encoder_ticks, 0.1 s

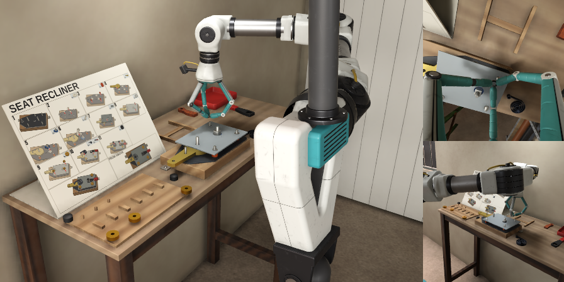R joints 125 66 -119 93 -79 87 -57, 531 -371 67, 0 1 -100, -17 -99 -1, 9, tips 0 -9 167, 11 7 168, -10 5 168. Torso joints 273. Base. Camera -307 791 708, 52 -73 -44, -81 -58 1
3465,2804,696,3107,1152,3037,1402,9,0,-9,167,11,7,168,-10,5,168,273,0,0,2048

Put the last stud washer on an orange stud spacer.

3464,2808,697,3092,1146,3040,1385,0,0,-7,167,6,5,166,-6,4,166,273,0,0,2048
